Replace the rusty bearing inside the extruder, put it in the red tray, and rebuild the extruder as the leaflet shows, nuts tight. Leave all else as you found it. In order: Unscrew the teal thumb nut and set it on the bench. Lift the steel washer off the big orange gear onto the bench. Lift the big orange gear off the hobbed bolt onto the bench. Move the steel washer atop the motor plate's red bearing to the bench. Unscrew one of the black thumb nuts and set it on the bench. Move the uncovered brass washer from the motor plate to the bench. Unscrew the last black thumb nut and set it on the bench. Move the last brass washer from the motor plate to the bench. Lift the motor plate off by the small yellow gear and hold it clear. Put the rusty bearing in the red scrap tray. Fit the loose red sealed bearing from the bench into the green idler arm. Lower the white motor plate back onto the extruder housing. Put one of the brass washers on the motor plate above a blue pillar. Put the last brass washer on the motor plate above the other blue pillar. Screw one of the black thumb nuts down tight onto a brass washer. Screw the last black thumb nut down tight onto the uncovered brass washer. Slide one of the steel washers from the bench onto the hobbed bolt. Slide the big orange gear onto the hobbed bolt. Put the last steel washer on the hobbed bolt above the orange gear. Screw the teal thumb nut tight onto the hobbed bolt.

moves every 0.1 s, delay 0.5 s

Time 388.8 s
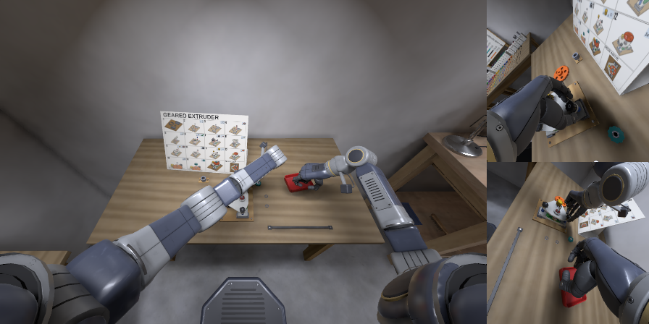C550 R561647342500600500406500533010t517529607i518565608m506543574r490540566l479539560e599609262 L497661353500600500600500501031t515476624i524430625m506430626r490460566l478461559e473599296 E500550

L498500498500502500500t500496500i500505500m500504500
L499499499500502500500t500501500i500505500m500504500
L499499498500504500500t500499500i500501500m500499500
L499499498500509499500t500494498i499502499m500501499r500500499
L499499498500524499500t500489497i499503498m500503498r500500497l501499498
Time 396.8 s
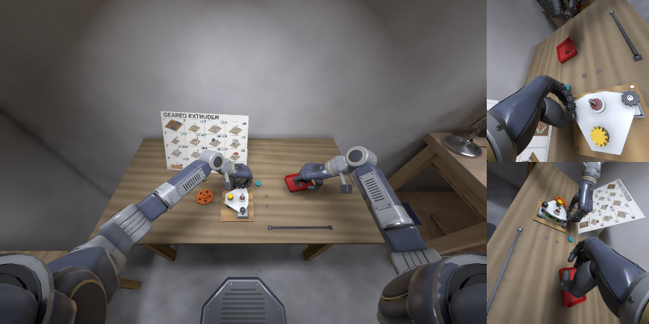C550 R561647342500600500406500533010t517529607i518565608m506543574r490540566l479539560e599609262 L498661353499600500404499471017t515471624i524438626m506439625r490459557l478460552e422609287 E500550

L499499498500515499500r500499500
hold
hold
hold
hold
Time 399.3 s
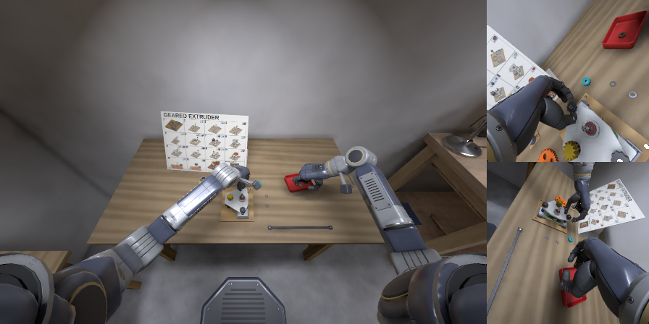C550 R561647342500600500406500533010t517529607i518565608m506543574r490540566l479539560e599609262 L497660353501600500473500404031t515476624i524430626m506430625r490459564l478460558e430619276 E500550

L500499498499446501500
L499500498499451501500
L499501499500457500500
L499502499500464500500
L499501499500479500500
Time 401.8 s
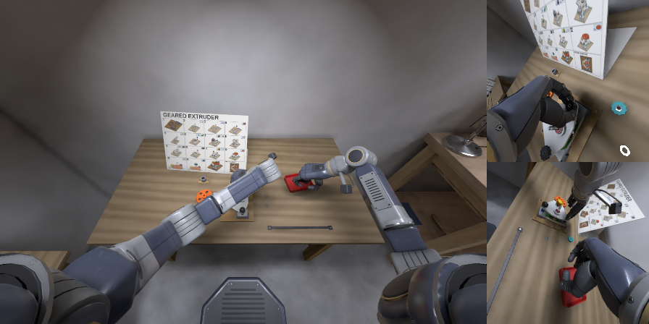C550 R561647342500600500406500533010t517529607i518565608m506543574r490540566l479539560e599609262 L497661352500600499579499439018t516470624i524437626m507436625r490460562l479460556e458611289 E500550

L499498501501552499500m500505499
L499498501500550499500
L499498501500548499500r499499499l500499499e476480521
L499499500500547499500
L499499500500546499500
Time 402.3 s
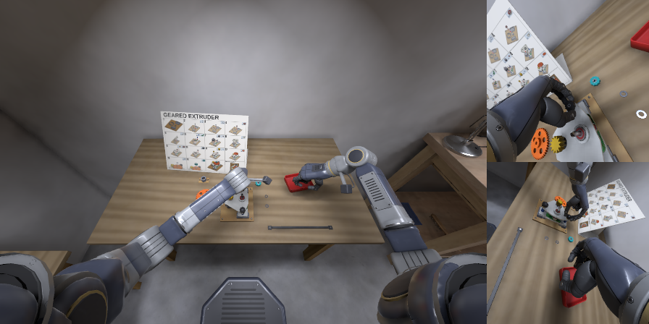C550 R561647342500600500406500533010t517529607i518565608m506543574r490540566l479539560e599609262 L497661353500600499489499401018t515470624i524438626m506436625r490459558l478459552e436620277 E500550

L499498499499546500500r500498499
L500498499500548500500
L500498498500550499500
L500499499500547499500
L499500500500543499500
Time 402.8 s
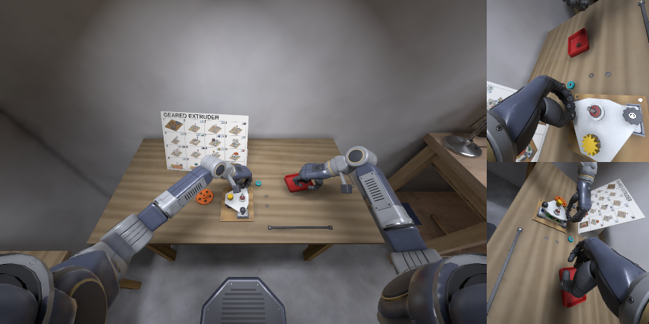C550 R561647342500600500406500533010t517529607i518565608m506543574r490540566l479539560e599609262 L498661352499600500414499450017t514470624i524438626m506437625r490458556l478458551e423613282 E500550

L498499499500535499500
L498499499500519500500
L499499499500506500500
hold
hold
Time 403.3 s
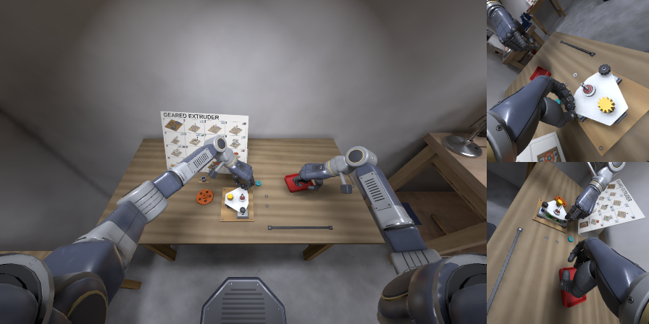C550 R561647342500600500406500533010t517529607i518565608m506543574r490540566l479539560e599609262 L497662352499600500407499536017t514470624i524438625m506437625r490457555l478458551e432600300 E500550

L498499499501499500500t501492498i499504499m500503499
L499499499501498500500t500498500i500501500m500501500
L499499498500496500500t500501500i500499500m500499500
L500499497500491500500t500502500i500498500m500498500
L500497498500477501500t500503500i500496500m500496500e473514487
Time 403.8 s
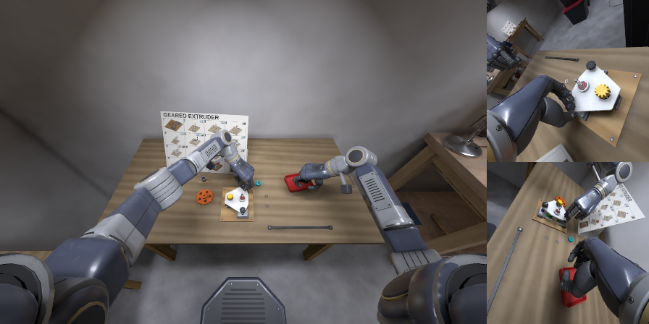C550 R561647342500600500406500533010t517529607i518565608m506543574r490540566l479539560e599609262 L497661353500600499419501558017t514470624i524438626m506437625r490457555l478458551e444593306 E500550

L500496498500463501500t500505500i500493500m500494500r500501501l500500501
L499496498500455500500t501504500m500496500r500502504l500502504
L499498499500452499500l500501503e469525468
L500499499500453499500t501500500r500502506l501501504
L500499500500455500500r500501504l500500503
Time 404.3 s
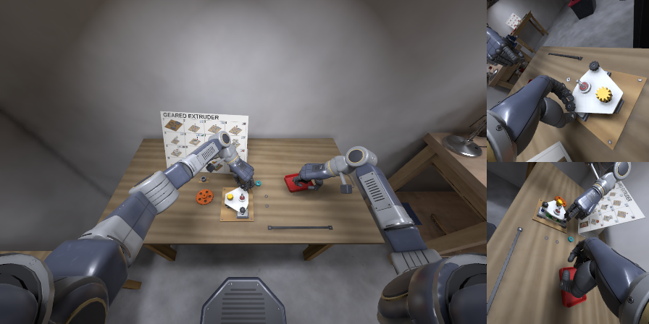C550 R561647342500600500406500533010t517529607i518565608m506543574r490540566l479539560e599609262 L497661352500600500412500548022t514473625i524436626m506435625r490457555l478458551e440595304 E500550

L500499500500455500500r500500504l501502505
L499499500500455500500r500500502
L499499500500454500500r500500502
L499500499500453500500r500500502
L499501498500451501500
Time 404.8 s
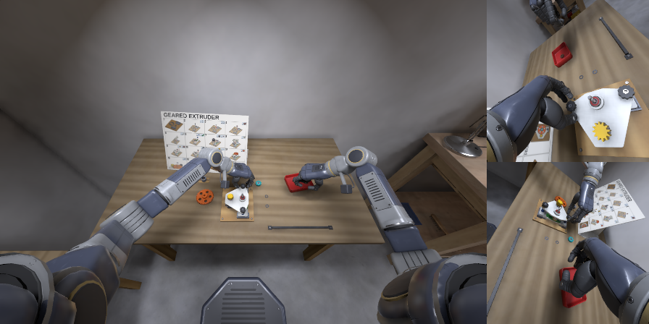C550 R561647342500600500406500533010t517529607i518565608m506543574r490540566l479539560e599609262 L498660353500600499406499465032t514477625i524430626m506430626r490459561l478460555e423608289 E500550

L498501498500450501500r500500501e529504505
L498501498500451501500
L499501498500451501500
L499501497499450501500
L499499498499450501500
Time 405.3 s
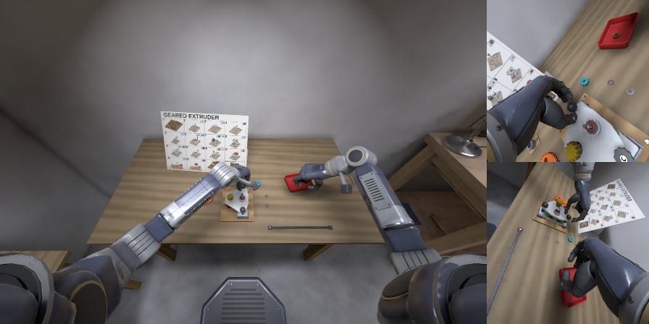C550 R561647342500600500406500533010t517529607i518565608m506543574r490540566l479539560e599609262 L498660353501600499467500406031t515476625i524430626m506430626r490460565l479461559e428618277 E500550

L500500499499451501500e544477525
L500502499499451501500
L499502499500460501500
L499501498500480500500
L498499498500495500500
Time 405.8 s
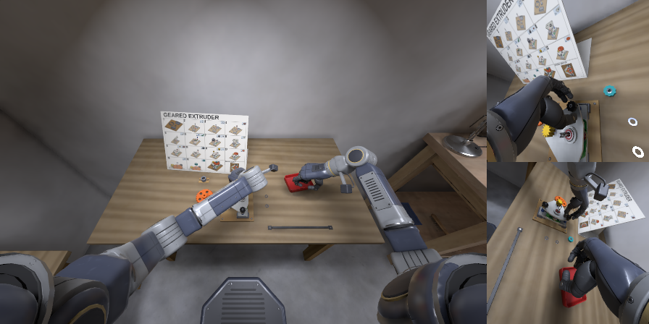C550 R561647342500600500406500533010t517529607i518565608m506543574r490540566l479539560e599609262 L497660353501600500557499418031t515476625i524430626m506430626r490460566l479461559e445617283 E500550

hold
hold
Lt500494500i500506500m500505500
hold
L500500499500501500500t500494500i500507500m500506500
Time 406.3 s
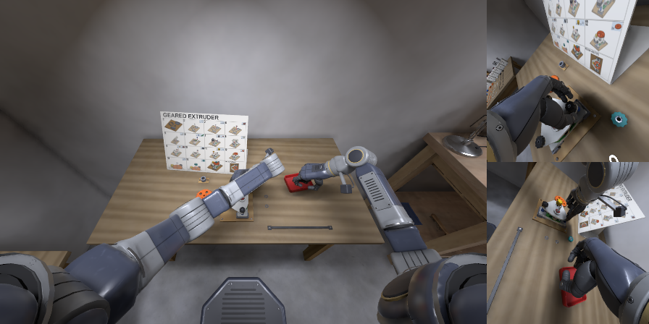C550 R561647342500600500406500533010t517529607i518565608m506543574r490540566l479539560e598609262 L497662353500600500595500469031t515476625i524430626m506430626r490460566l479461559e464607292 E500550

L499500499500502500500t501500500i500507500m500506500
L499499499500502500500i499502500m501506500
L499499499500503500500i499501499m501506499
L499499499500505500500t500496499i499504499m500501499
L500499498500509499500t500491498i499507499m499502499r500500499l500499499
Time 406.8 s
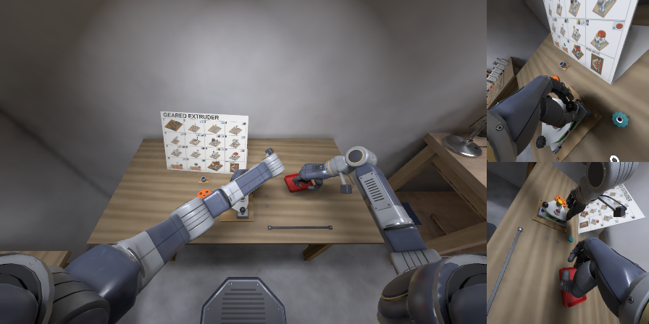C550 R561647342500600500406500533010t517529607i518565608m506543574r490540566l479539560e599609262 L497661353500600500595500468022t515472625i524435626m506435626r490460566l479461559e464607292 E500550

L500499498500524499500t500488497i499507498m499503498r500500497l501500497
L499499499500540500500t500490498i499508498l501500497
L499499499500547500500m500504498r500500497l501499497e457519484
L499499499501549500500r500500497l501499497
L499499499500549500500t500490497
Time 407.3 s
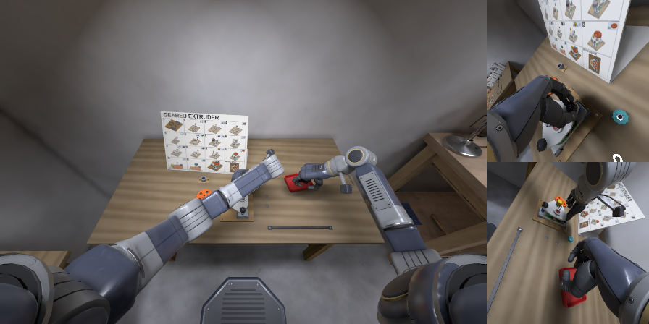C550 R561647342500600500406500533010t517529607i518565608m506543574r490540566l479539560e599609262 L497661353500600500592500461019t515473625i524438626m506439626r490460566l479461559e463608291 E500550

L499499499500549500500t500489497i499508497m500505498r500500497l500500498e465509480
L499499500500549499500t500488497i499509497l500500498
L499499500500548499500r500499497l500500498
L499499499500548499500l500499498e472492502
L500499499500549500500
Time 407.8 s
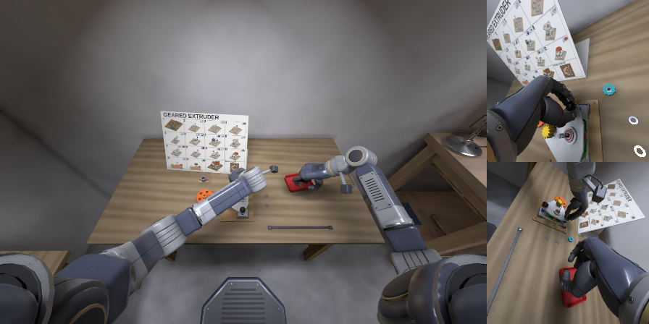C550 R561647342500600500406500533010t517529607i518565608m506543574r490540566l479539560e599609262 L497661353500600500538500407017t515471625i524438626m506440625r490460561l479460555e445617284 E500550

L500499499500548500500r499499499
L500499498500547500500
L499499498500546500500
L500499498499547499500r500499499l500499499
L500499497499548499500
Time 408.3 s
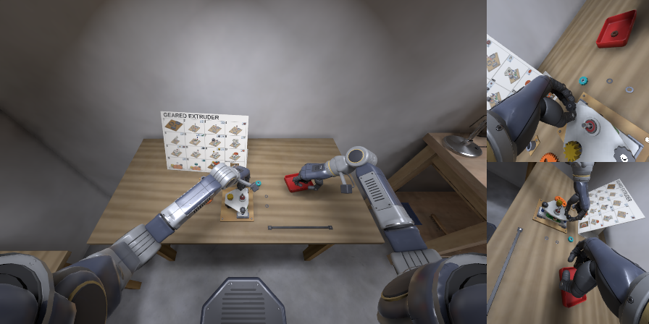C550 R561647342500600500406500533010t517529607i518565608m506543574r490540566l479539560e599609262 L498661353500600500448500414016t515471625i525439626m506440625r490459557l479460552e428618277 E500550

L500499497500548499500
L500499498500546499500
L499500499500542499500
L498500499500533499500t501491498i498505499m500504499
L498499499500517500500
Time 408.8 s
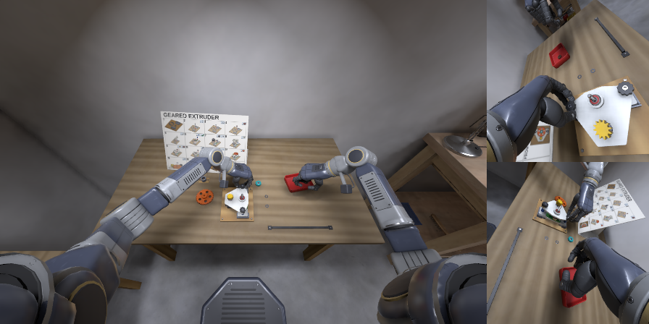C550 R561647342500600500406500533010t517529607i518565608m506543574r490540566l479539560e599609262 L497661353499600500401499487016t515471625i525439626m506440625r490458556l478459551e423606290 E500550

L498499499501505500500i498506498l500500501
hold
hold
hold
L499500498500499500500t500492498m500503498
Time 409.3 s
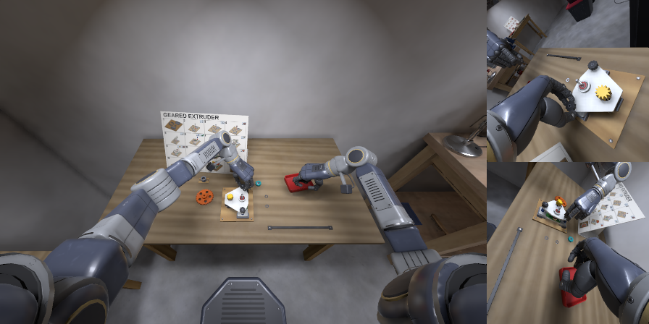C550 R561647342500600500406500533010t517529607i518565608m506543574r490540566l479539560e599609262 L497662353500600499418500557017t515471625i525439626m506439626r490457556l478458550e442593305 E500550

L499499498500498500500t500497499i500503499m500501499
L499499498500496500500t500501500i500499500m500499500
L499499497500491500500t500502500i500498500m500498500
L500497497500477500500t500503500i500497500m500497500e471513489
L500496498500463501500t500503500i500496500m500496500
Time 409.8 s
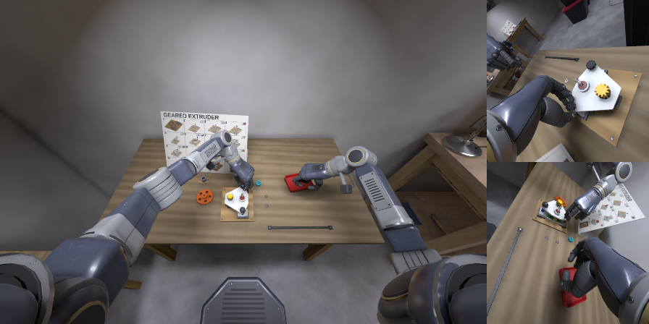C550 R561647342500600500406500533010t517529607i518565608m506543574r490540566l479539560e599609262 L497662353500600500418500558017t515471625i524439626m506440626r490457556l478458551e443592306 E500550

L499496498500455500500t501506500i500492500m500492500r500500503l501502502
L500497499500451499500t501503500i499494500m500494500r500501504l500501503
L500498499500450500500t500501500r500503504l500501504e485530464
L500499500500451500500t500498500r500502505
L500499501500453500500i500501500r500501505
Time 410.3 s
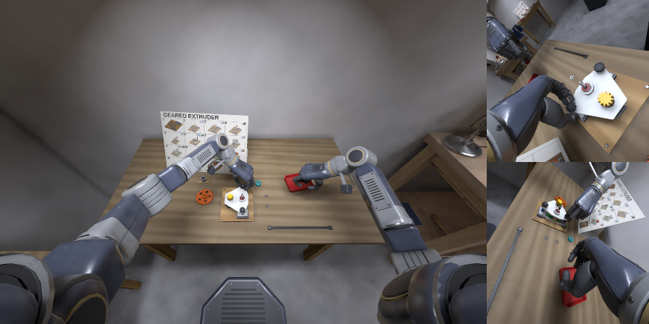C550 R561647342500600500406500533010t517529607i518565608m506543574r490540566l479539560e599609262 L497661352499600500406499534023t514475625i524436626m506437625r490457556l478458551e435596303 E500550

L499499501500453500500r500499503l501502503
L498500500501453500500r500500502l501501503
L499500498500451500500r500500502
L499501497500449501500l500500502
L499501497500448501500
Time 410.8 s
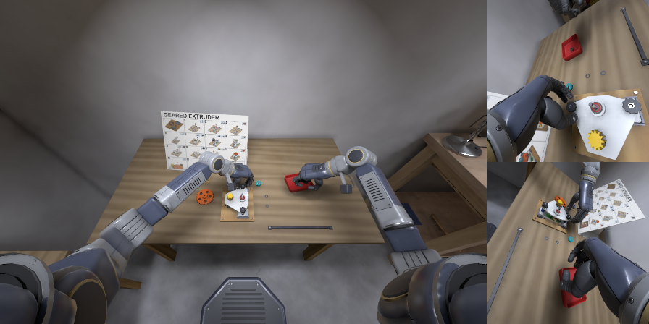C550 R561647342500600500406500533010t517529607i518565608m506543574r490540566l479539560e599609262 L498660353500600499416499446032t515477625i523429626m506430626r490460562l478460556e423611285 E500550

L499501498500447501500e533493520
L499501498499446501500
L499500498499445501500
L500500497499445501500
L500499497499446501500
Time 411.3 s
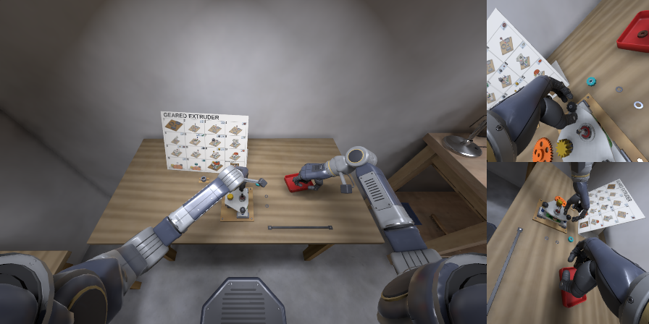C550 R561647342500600500406500533010t517529607i518565608m506543574r490540566l479539560e599609262 L497660353501600500492500400031t515476625i524430626m506430626r490460566l478461559e433620276 E500550

L500500498499451501500
L500501499500457501500
L499502499500464500500
L499501499500479500500
hold
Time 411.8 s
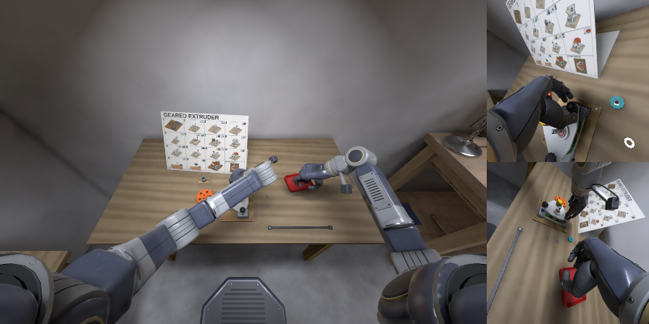C550 R561647342500600500406500533010t517529607i518565608m506543574r490540566l479539560e599609262 L497661353501600500582499442031t515476625i524430626m506430626r490460566l478461560e454614287 E500550

L498499498
hold
hold
Lt500494500i500507500m500505500
hold
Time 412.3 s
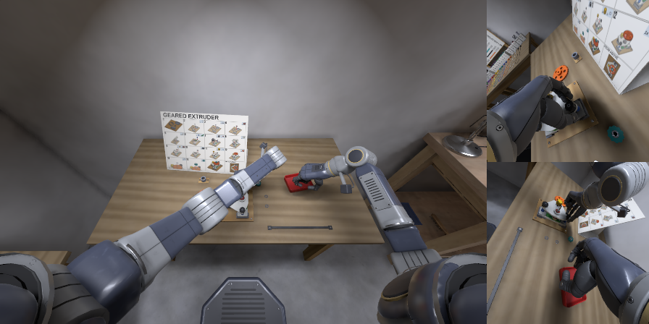C550 R561647342500600500406500533010t517529607i518565608m506543574r490540566l479539560e598609262 L497662353500600500600500501031t515476625i524430626m506430626r490460566l478461560e473599294 E500550

L499499499500501500500t500494500i500508500m500506500
L498499499500502500500t500495499i500508499m500506499
L498499499500502500500t500500499i500503499m500506500
L499499499500502500500m500503500
L499499498500504500500t500493498i499505498m500500499r500500499l501500499
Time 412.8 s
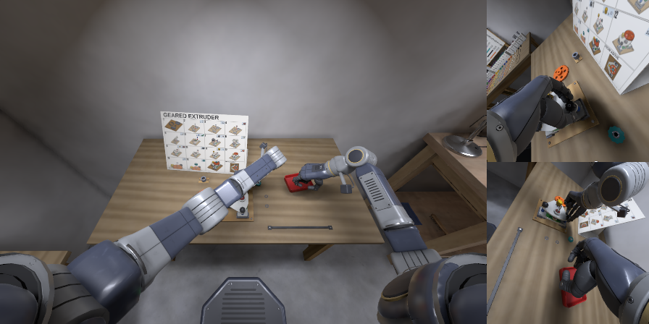C550 R561647342500600500406500533010t517529607i518565608m506543574r490540566l479539560e599609262 L497662353500600500600500501025t515473625i524434626m506433626r490460566l478461560e474599295 E500550

L499499498500509499500t501487497i499507498m500501498r500500497l501499498
L499499498500524499500l501500497e476519494
L499498498500539500500t500490498m500503499r500500497l501500497
L499499497500547500500r500500497
L499499498501551500500t500490498m500504499r500500497l500500498
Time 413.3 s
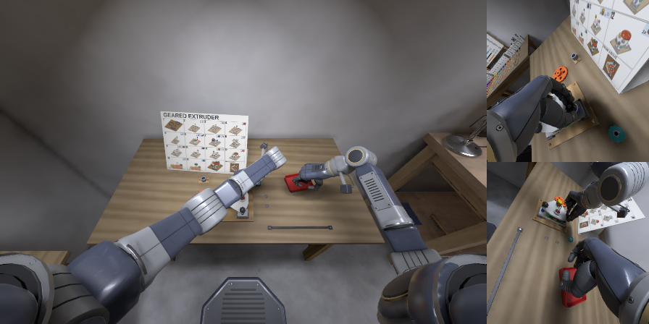C550 R561647342500600500406500533010t517529607i518565608m506543574r490540566l479539560e599609262 L497662353500600500600500497019t515473624i524439626m506439626r490460566l478461560e473600294 E500550

L499499499500553500500t500489497i498508498r500500497l500500498e454521479
L499499500500553500500t500488497i498509498m500505498r500500497l500499498
L499499500500554499500r500499497l500499498
L499499500500554499500l500499498e463508480
L499498500500553499500r500499498l500499498
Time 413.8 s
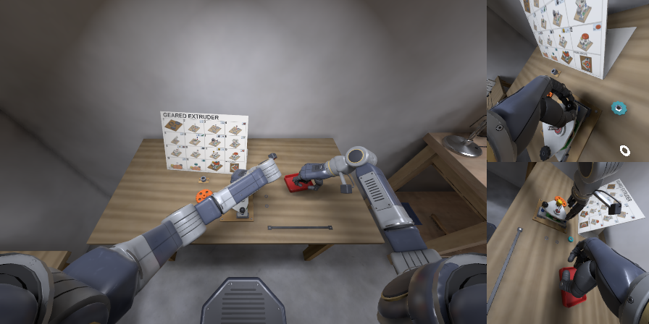C550 R561647342500600500406500533010t517529607i518565608m506543574r490540566l479539560e599609262 L497661352500600500579500439017t516470624i525439626m506438625r490460562l479461556e458611289 E500550

L499498501500552499500r500499498
L500499501501550499500e473488510
L500499500501548499500
L499499500499546499500r499498499l500499499
L499498499499546500500
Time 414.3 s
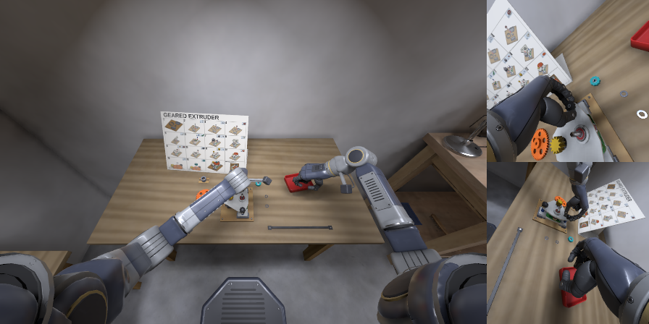C550 R561647342500600500406500533010t517529607i518565608m506543574r490540566l479539560e599609262 L497662353499600499489499401017t515470625i524439626m506438625r490459558l479460552e436620277 E500550

L499498499500547500500
L499498499500549499500
L500498498500550499500
L500499499500547499500
L499500500500542499500
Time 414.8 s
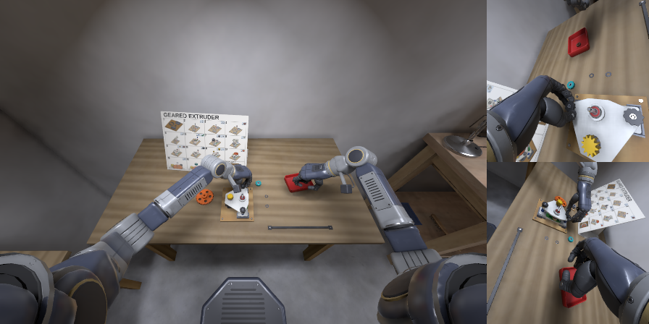C550 R561647342500600500406500533010t517529607i518565608m506543574r490540566l479539560e599609262 L498662353499600499414499449017t515470625i524439626m506438625r490458556l478458551e423613282 E500550

L498500500500535499500
L498499499500520499500
hold
hold
hold
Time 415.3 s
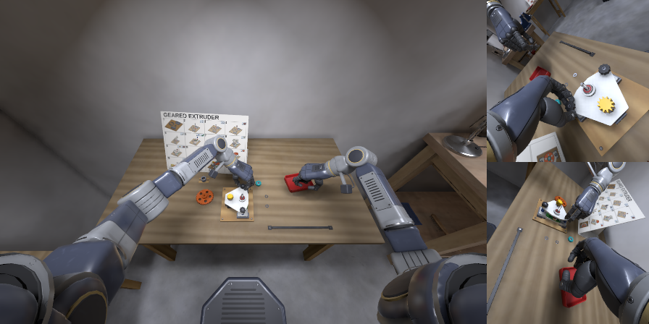C550 R561647342500600500406500533010t517529607i518565608m506543574r490540566l479539560e599609262 L498662352499600500407499536017t515470625i524439626m506438625r490457556l478458550e433599300 E500550

Lt502487496
hold
Lt501494499i499504499m500502499
L499499498501498500500t499500500i500501500m500501500
L499499498501496500500t500502500i500499500m500498500
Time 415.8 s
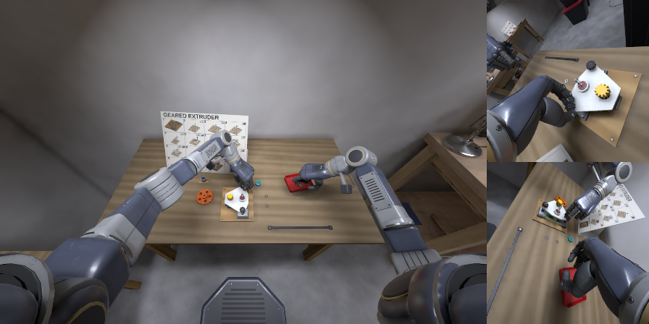C550 R561647342500600500406500533010t517529607i518565608m506543574r490540566l479539560e599609262 L497662353500600499419501558017t515470625i524439626m506438625r490457556l478458550e444593306 E500550

L500499498500495500500t500502500i500497500m500497500
L500498498500486500500t500503500i500496500m500496500
L500496498500470500500t500506500i500490499m500493500r500501502l500501501e465518484
L500496497500460500500i499493499m500495500r501504503l501502505
L499497498500455500500t500501500r500501505l500501504
L499498500500452500500r500501504l500500504
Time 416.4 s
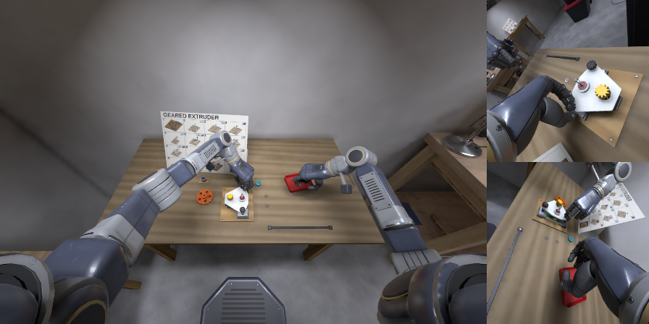C550 R561647342500600500406500533010t517529607i518565608m506543574r490540566l479539560e599609262 L497662353500600500417500556019t515472625i524438627m506437625r490457556l478458550e442594305 E500550

L500498500500453500500i500501500r500499505l501501504
L500499500500454500500
L500499500500455500500r500500503l501501503
L499499500500455499500r500500502
L498500499500455500500
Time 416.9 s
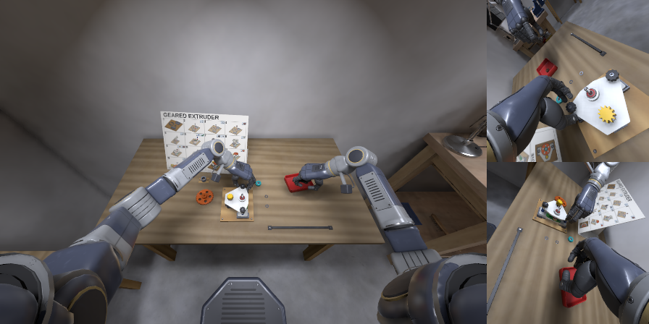C550 R561647342500600500406500533010t517529607i518565608m506543574r490540566l479539560e599609262 L498661352499600500400499501033t515478625i523429626m506430625r490460559l478460554e426604295 E500550

L499501498500452501500r500501501
L499501498500449501500e528507500
L499501498500448501500
L499501498500446501500
L499501498500445501500
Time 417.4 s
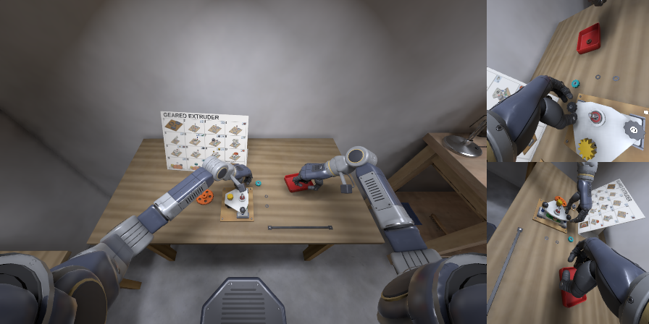C550 R561647342500600500406500533010t517529607i518565608m506543574r490540566l479539560e599609262 L498660353500600499435500424032t515477625i523430626m506430625r490459565l479461559e424615280 E500550

L499500498499446501500e545482527
L500499497499446501500
L499499497499446501500
L499501498499451501500
L499501500500457501500
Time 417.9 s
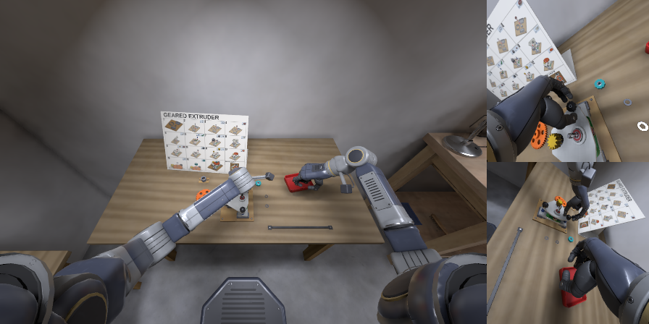C550 R561647342500600500406500533010t517529607i518565608m506543574r490540566l479539560e599609262 L497661353501600500525500403032t515477625i523430626m506430625r490460566l479461559e440619280 E500550

L499501500500465500500
L499500498500481500500
L498500498
hold
L498499499
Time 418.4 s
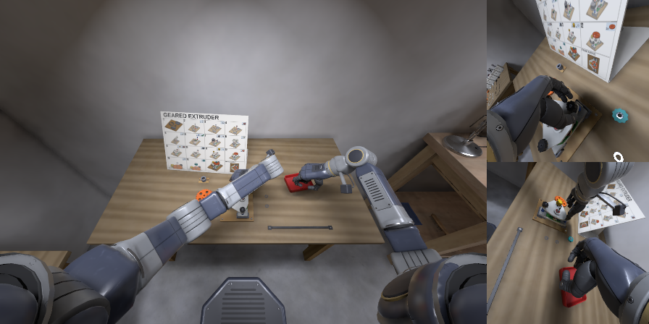C550 R561647342500600500406500533010t517529607i518565608m506543574r490540566l479539560e599609262 L497661353500600500595500469032t515477625i523430626m506430625r490460566l479461559e464607292 E500550

Lt500493500i500506500m500505500
hold
Lt500494500i500506500m500505500
L499499499500501500500i500506500m500505500
L498499498500502500500t500500499i500501500m500505500
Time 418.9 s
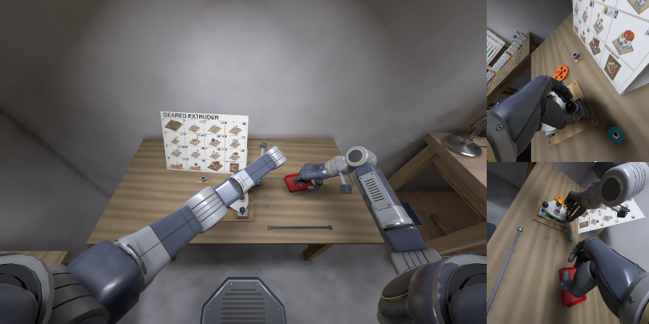C550 R561647342500600500406500533010t517529607i518565608m506543574r490540566l479539560e599609262 L497662353500600500600500501032t515477625i523430626m506430625r490460566l479461559e473599295 E500550

L498500498500502500500m500505500
L498500499500503500500t501492498i500504499m500501499
L499499498500505499500t501487497i499506498m500501498r500499498l500500498
L499499498500511499500r500500497
L499499499500527500500m500503499r500500497l501500497e474520493
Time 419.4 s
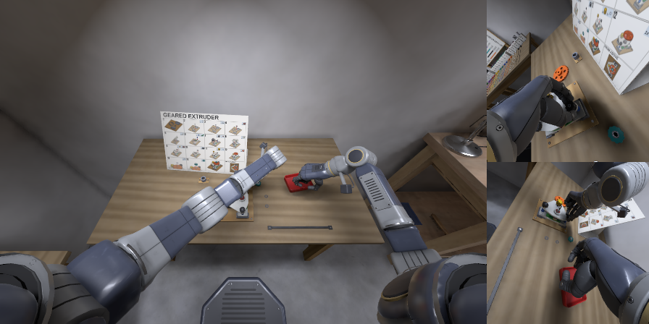C550 R561647342500600500406500533010t517529607i518565608m506543574r490540566l479539560e598609262 L497662353500600500600500500020t515471625i524436626m506436625r490460566l479461559e473599295 E500550

L499498498501541500500t500490498r500500497
L499499497500548500500i499506499r500500497l501499498
L499499498500551500500r500500497l500500498
L499499500500552500500t500489497i499507498m500504498r500500497l500500498e455518480
L499499500500551499500t500488497i499508498m500505498l500500498
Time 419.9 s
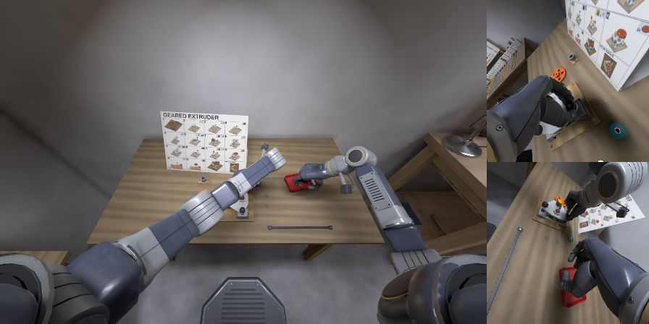C550 R561647342500600500406500533010t517529607i518565608m506543574r490540566l479539560e598609262 L497662353500600500599500489018t515470624i524437626m506437625r490460564l479461558e470602294 E500550

L499499500500551499500t500487496r500499498l500499498
L499498501501552499500l500499498e464507482
L499498501501552499500i499508497r499499498
L499498501500552499500
L499498501500550499500e472486512
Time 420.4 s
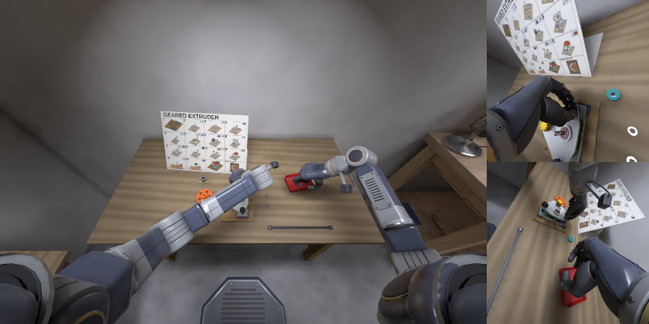C550 R561647342500600500406500533010t517529607i518565608m506543574r490540566l479539560e599609262 L497662353500600499554500416017t515469625i524437626m506437625r490460560l479461554e447616284 E500550

L499499500500548499500r500498499l500499499
L499500500500546499500
L498500500500545499500
L498499499500535499500
L499499499500517499500
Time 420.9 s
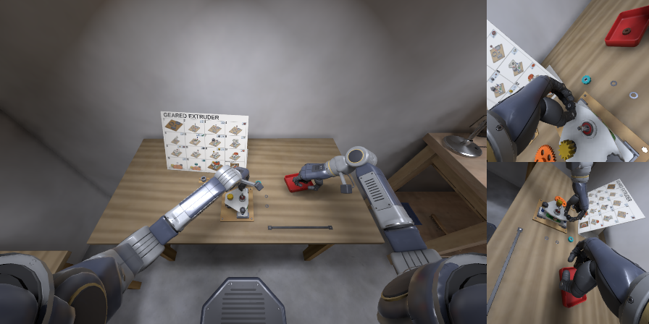C550 R561647342500600500406500533010t517529607i518565608m506543574r490540566l479539560e599609262 L498662353499600499460499409017t515469625i524438626m506438625r490459557l479459552e429619277 E500550

hold
hold
L499499499500499500500t499491498i499506499m500503499
L499499499500498500500t500497499i500502499m500501499
L500499499501496500500t500501500i500499500m500499500
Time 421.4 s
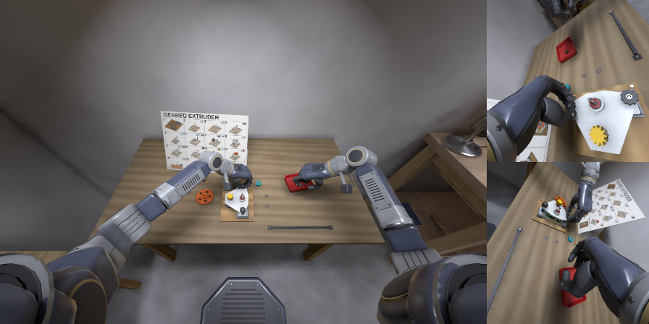C550 R561647342500600500406500533010t517529607i518565608m506543574r490540566l479539560e599609262 L497662353500600500406500467017t516469624i524437626m506438625r490457556l478458551e422608288 E500550

L500499499501492500500t500502500i500498500m500498500
L499497499500478500500t500503500i500497500m500497500
L499496499499465500500t500504500i500496500m500496500
L499496499500460500500t500505500i499495500m500495500r500500503l500501504
L500498499500458500500r500501504l500501503
